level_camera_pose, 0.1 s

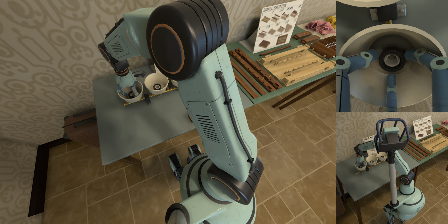R -205 513 397, 0 100 -1, -26 -1 -97, 50, tips 0 -34 146, 29 16 147, -29 16 146. Base. Head -22 62. Camera 625, 0 88 47, 100 0 0
R449628349500600499474499403050t500500500i500500500m500500500 B500500500 E500500

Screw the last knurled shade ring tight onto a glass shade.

R449629349500600499501499400051
